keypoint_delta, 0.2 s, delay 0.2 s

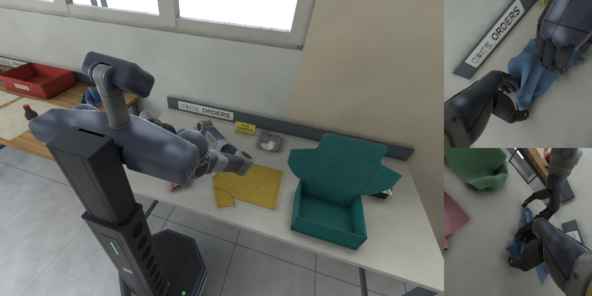R -163 907 1021, 5 99 13, -91 -1 41, 47, tips 15 16 124, 21 77 126, 3 78 126, -13 78 122, -28 80 109. L -295 905 1093, 1 100 -1, -57 0 -82, 55, tips 15 -12 125, 21 -82 126, 4 -82 126, -13 -83 121, -27 -84 109. Base. Camera 923, 2 66 75, 100 -4 0

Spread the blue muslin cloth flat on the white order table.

R500504500497499501505500497t500504500i500495499m501495499r500496500l500495500 L499503500503500504498500496t500497500i500504500m500504500r500504500l500505500 B500500500
